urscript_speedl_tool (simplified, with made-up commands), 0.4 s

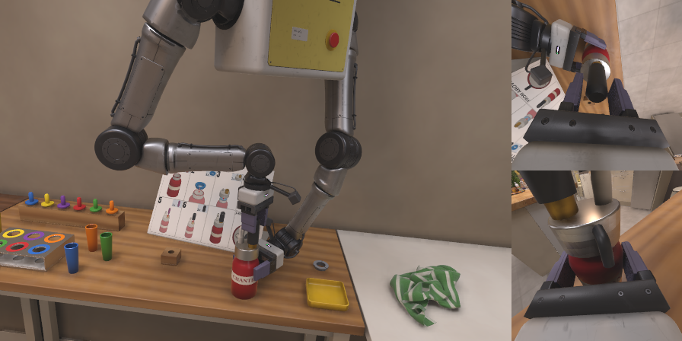R 15 525 806, -70 9 -70, -71 0 71, 73. L 25 387 794, 0 100 0, -53 0 -85, 42. Base. Camera 606, 2 29 96, 100 -7 0

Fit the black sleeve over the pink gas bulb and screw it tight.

right: speedl(in_tool([0.000, 0.000, 0.000, 0.00, 0.00, 0.00]), a=5)
right: rq_move(92)
left: speedl(in_tool([0.000, -0.001, -0.001, 0.00, 0.01, -1.57]), a=5)
left: rq_move(140)
set_base([0.000, 0.000, 0.000])
